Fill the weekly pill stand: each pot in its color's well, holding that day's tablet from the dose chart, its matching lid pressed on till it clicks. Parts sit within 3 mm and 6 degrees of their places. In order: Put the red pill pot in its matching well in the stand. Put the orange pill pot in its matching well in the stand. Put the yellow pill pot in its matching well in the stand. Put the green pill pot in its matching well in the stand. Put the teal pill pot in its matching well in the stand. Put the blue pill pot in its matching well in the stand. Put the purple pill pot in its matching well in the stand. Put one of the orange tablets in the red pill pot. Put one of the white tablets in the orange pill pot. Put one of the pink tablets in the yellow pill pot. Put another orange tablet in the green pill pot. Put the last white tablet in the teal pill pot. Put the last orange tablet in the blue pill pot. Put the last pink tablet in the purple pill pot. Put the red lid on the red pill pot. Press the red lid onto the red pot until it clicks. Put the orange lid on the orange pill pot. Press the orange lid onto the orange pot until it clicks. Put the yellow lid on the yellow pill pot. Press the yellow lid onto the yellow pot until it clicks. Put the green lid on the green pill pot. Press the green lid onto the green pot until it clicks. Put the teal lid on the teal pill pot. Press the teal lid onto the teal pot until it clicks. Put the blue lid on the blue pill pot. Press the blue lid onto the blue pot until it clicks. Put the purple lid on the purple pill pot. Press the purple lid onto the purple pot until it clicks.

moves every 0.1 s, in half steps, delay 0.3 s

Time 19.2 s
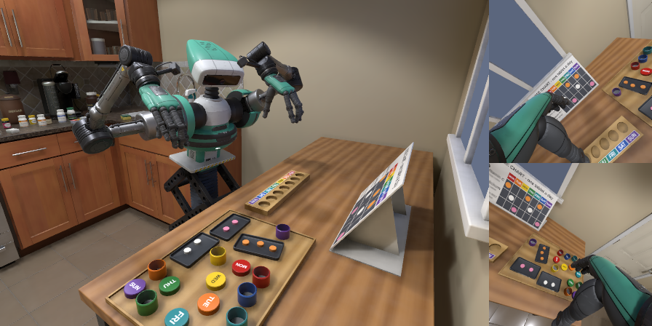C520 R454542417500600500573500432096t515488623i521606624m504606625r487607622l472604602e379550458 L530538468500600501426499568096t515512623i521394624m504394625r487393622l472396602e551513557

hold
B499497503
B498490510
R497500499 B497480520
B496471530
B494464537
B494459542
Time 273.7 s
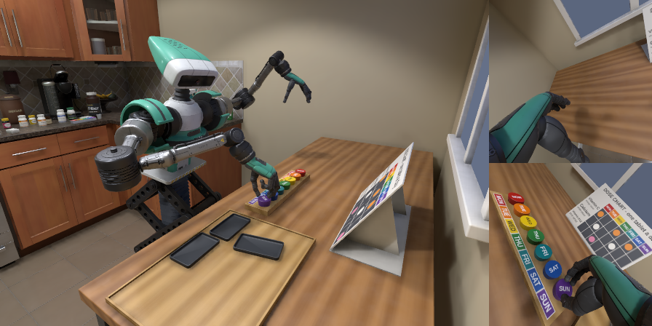C520 R518599452500600500600500494022t515528624i524565625m507564626r491540566l479539559e422558407 L565538584500600500400500501096t515512623i521394624m504394625r487393622l472396602e501541640

R500506500t501508498i499496499m500497499r500500499l500500499
R500508500t499496501i500502501m500504501r500500501l500500501
R500516500
R500522500m500503501
R497526499i501503501
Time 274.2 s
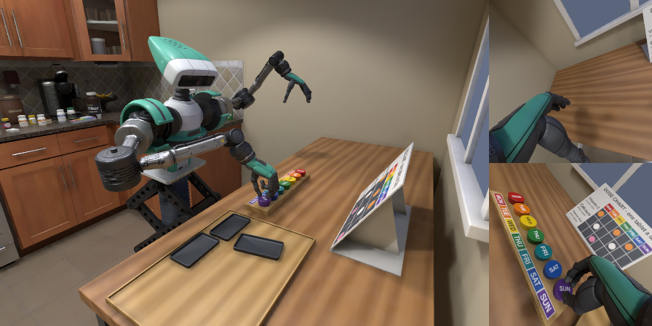C520 R518599452500600500600500494013t515533623i524561625m506561625r490540565l479539559e422559407 L565538584500600500400500501096t515512623i521394624m504394625r487393622l472396602e501541640

R497532499t500497501e497502499
R499532498i501504501
Rt500497502i501505502m500502502
Rt500496502
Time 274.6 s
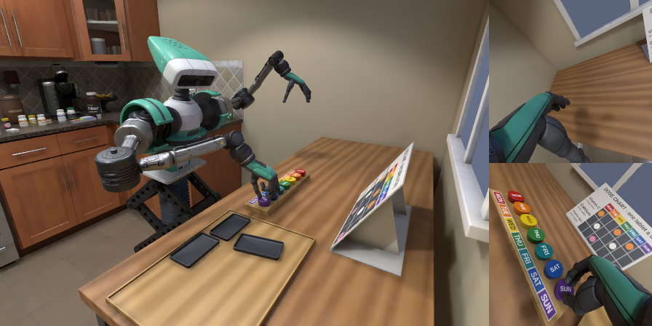C520 R518601452501600500600499494014t515532623i523560624m506562624r490540566l479539560e421559407 L565538585500600500400500501096t515512623i521394624m504394625r487393622l472396602e501541640

Ri501506502
R499530498t500495502
R499520498i501507502
R499508498t500494502m500503502
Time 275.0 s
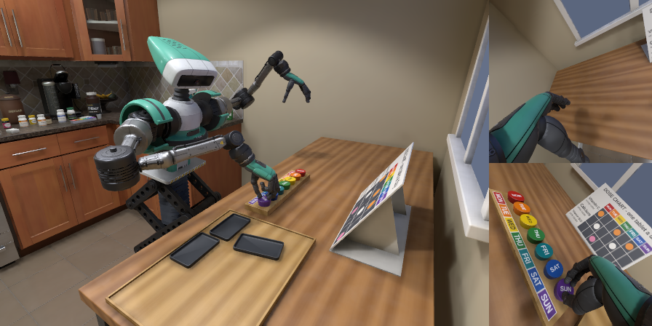C520 R518601452501600500600499494014t515532624i523560625m506562625r490540566l479539560e422559407 L564538585500600500400500501096t515512623i521394624m504394625r487393622l472396602e501541640

R499496498i501507501
R497480499t500492501i501508501m500504501
R496452500t500489500i500509500m500509500
R490428499t500489499i500509499m500511499
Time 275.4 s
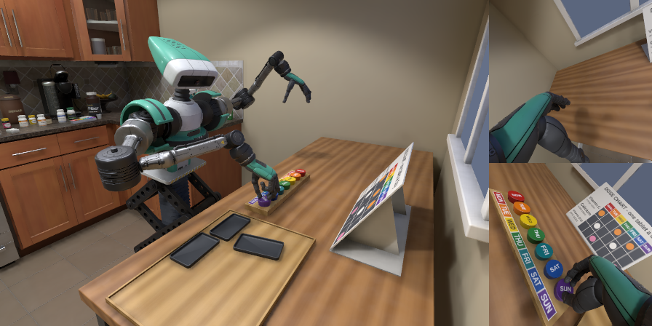C520 R518600452500600500600500494017t515531625i524563626m506563626r490540566l479539560e422559407 L565538584500600500400500501096t515512623i521394624m504394625r487393622l472396602e501541639

R477414493t500487499i499511499m500514499
R460410485t500486499i500514499m500515499
R445416480t500487500i500513500m500514500
R433422476m500509500
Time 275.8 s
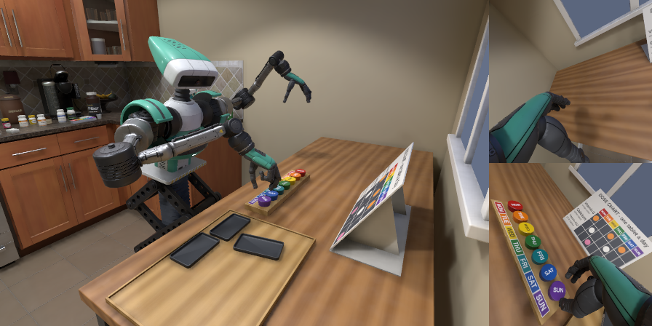C520 R517589452500600500600500494041t515519625i524575626m506574626r490540566l479539560e422556407 L565538584500600500400500501096t515512623i521394624m504394625r487393622l472396602e501541639

R430428475t500496500
R437434478
R451448481
R465464489
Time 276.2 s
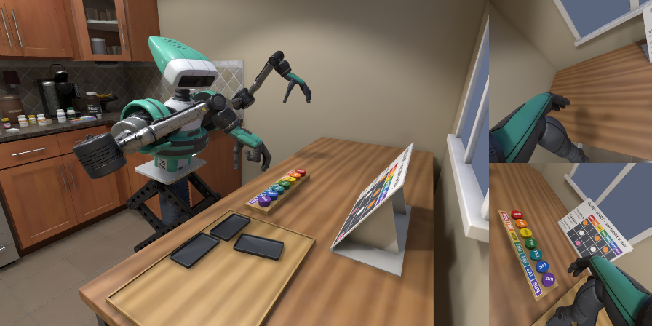C520 R504571447501600500600499494070t515505625i524589626m506589626r490540566l479539560e412550406 L565538584500600500400500501096t515512623i521394624m504394625r487393622l472396602e501541639

R482482495
R495492496498500501500
R499498498
hold
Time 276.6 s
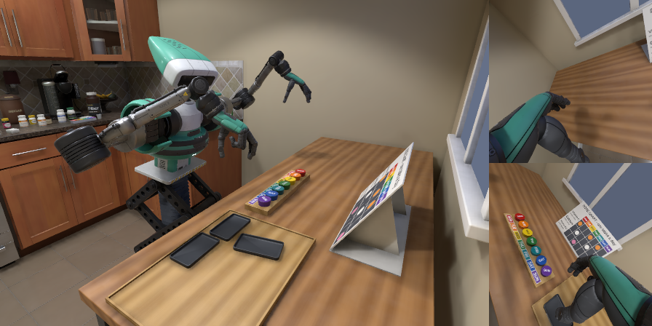C520 R495561444501600500600500494070t515504625i524589626m506590626r490540566l479539560e402546407 L565538584500600500400500501096t515512623i521394624m504394625r487393622l472396602e501541639

hold
hold
hold
hold
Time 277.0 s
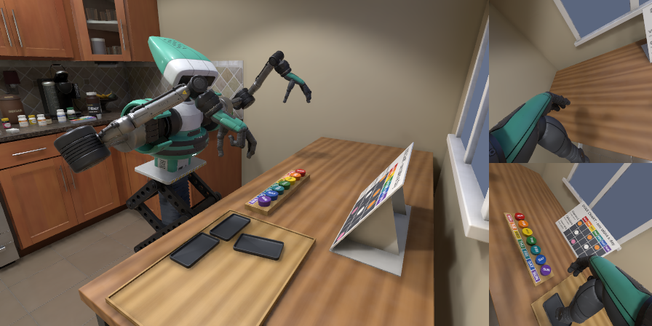C520 R494560444500600500600500494070t515504625i524589626m506590626r490540566l479539560e402546407 L565538584500600500400500501096t515512623i521394624m504394625r487393622l472396602e501541639

hold
hold
hold
hold
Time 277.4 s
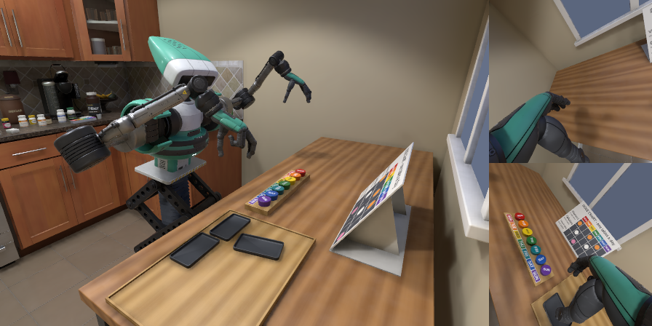C520 R494560444500600500600500494070t515504625i524589626m506590626r490540566l479539560e402546407 L565538584500600500400500501096t515512623i521394624m504394625r487393622l472396602e501541639

hold
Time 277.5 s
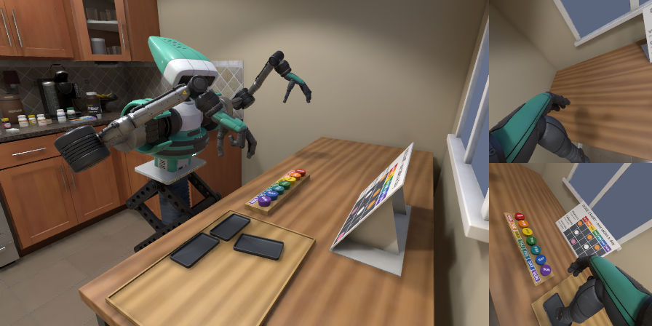C520 R494560444500600500600500494070t515504625i524589626m506590626r490540566l479539560e402546407 L565538584500600500400500501096t515512623i521394624m504394625r487393622l472396602e501541639

hold
R500500500
done
